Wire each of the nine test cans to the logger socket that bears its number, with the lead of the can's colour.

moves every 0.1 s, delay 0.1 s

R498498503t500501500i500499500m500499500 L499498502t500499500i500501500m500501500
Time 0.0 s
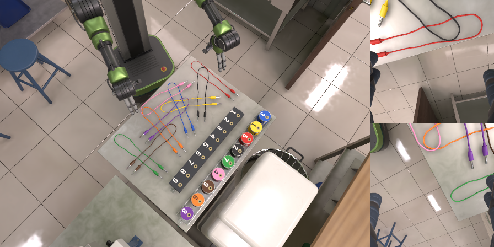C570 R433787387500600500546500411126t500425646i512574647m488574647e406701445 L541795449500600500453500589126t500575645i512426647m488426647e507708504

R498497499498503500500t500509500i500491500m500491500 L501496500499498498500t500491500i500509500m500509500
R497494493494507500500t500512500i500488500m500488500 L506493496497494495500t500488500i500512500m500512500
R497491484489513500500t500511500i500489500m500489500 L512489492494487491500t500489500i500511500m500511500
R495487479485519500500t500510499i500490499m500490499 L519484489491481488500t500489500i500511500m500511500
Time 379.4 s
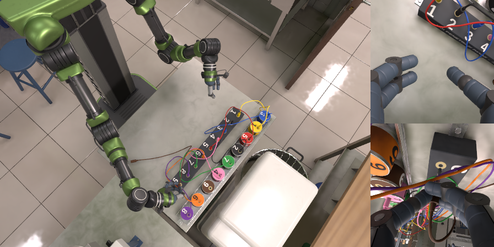C570 R493814286544579543415521548000t500491644i512500643m488514646e411784346 L538796401526593475473482406036t500527645i512474647m488474647e480808468

hold
hold
hold
R499498502
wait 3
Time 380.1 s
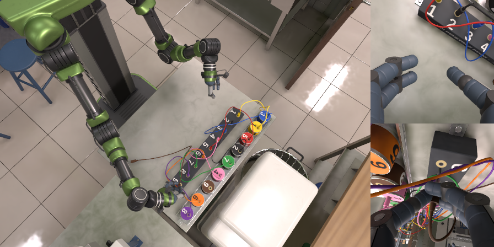C570 R493814286544579543415521548000t500491644i512500643m488514646e411784346 L538796401526593475473482406036t500527645i512474647m488474647e480808468

R499504503498498499500
R500508504497495498500
R501509505497495498500
R502507506
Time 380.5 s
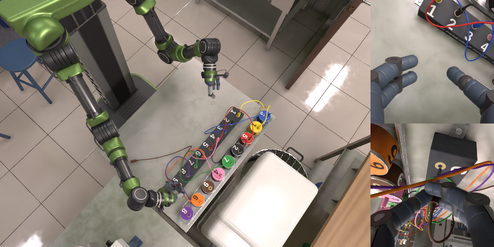C570 R493816287543579543414523545000t500491644i512500643m488514646e411784346 L538796401526593475473482406036t500527645i512474647m488474647e480808468

R502505506t500509496m500490497
R501505505
R500504503
R500504501
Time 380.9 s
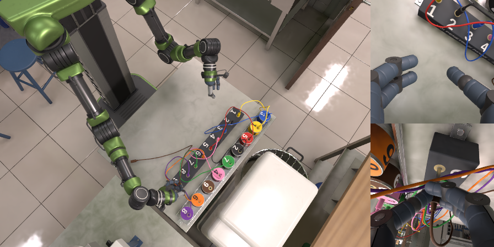C570 R494818288543579543413524543000t500492644i512500643m488515647e411785347 L538796401526593475473482406036t500527645i512474647m488474647e480808468

hold
hold
hold
R499502501
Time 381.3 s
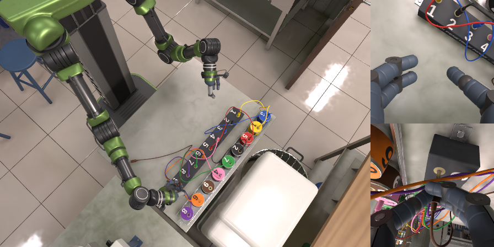C570 R494819288543579543413524544000t500492644i512500643m488515647e411785347 L538796401526593475473482406036t500527645i512474647m488474647e480808468

R499504501
R499505501
R499505501
R499505501t500509496i500498499m500488496
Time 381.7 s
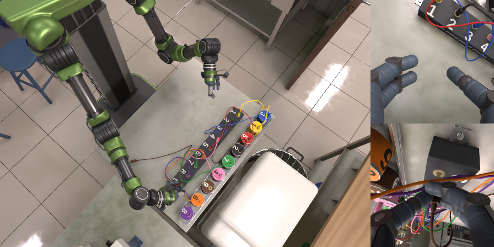C570 R494820288543579543413524544000t500492644i512500643m488515647e411785347 L538796401526593475473482406036t500527645i512474647m488474647e480808468

R499506501t500512494i500496498m500486494
R500508501t500514493i500494497m500484494
R500509501t500516492i500492496m500483493
Rt500518490i500491495m500481492
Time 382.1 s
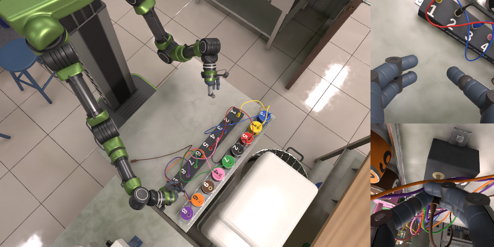C570 R494822288543579543413524544000t500495643i512500643m488511646e411785347 L538796401526593475473482406036t500527645i512474647m488474647e480808468

R500504502t500518489i500489494m500484492
Rt500515492i500491496m500487495
Rt500509495i500493497m500491497
Rt500504499i500496499m500496499
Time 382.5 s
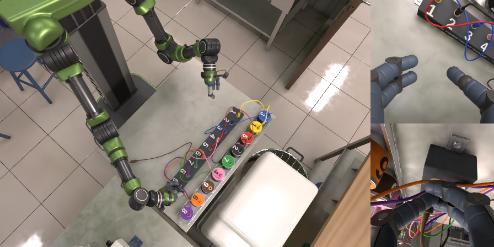C570 R493823288543579543413524543000t500499641i512500643m488506643e411785347 L538796401526593475473482406036t500527645i512474647m488474647e480808468

Rt500500501i500499500m500499500
Rt500496502i500501501m500502501
Rt500496502
Rm500500501
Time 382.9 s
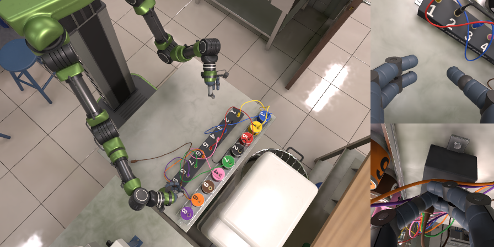C570 R493823288543579543413524544000t500498642i512502644m488508644e411785347 L538796401526593475473482406036t500527645i512474647m488474647e480808468

hold
hold
hold
R500499503t500499501i500502501m500499500
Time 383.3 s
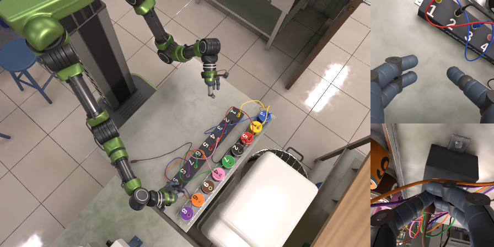C570 R493823288543579543413524543000t500495643i512501644m488509645e411785347 L538796401526593475473482405036t500527645i512474647m488474647e480808468

R498499502t500494502i500508502m500503501
Rt500488502i500514502m500507501
Rt500487502i500515502m500508501
R500498503
